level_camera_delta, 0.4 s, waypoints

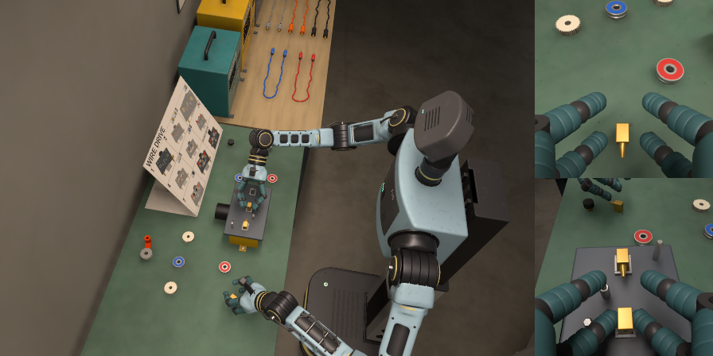R 13 1219 753, -14 62 -78, -98 1 19, 26, tips 19 -21 131, 19 21 131, -19 13 132, -19 -11 131. L -23 1281 474, -59 68 43, 59 0 81, 27, tips 19 22 131, 19 -21 131, -19 -22 131, -19 22 131. Base. Camera 1349, 5 82 58, 100 -6 0

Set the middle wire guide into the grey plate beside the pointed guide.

R500502500500500500499t500500500i500500500m500489496r500512495 L500500500500500500501t500500499m500500500r500500500 B500500500
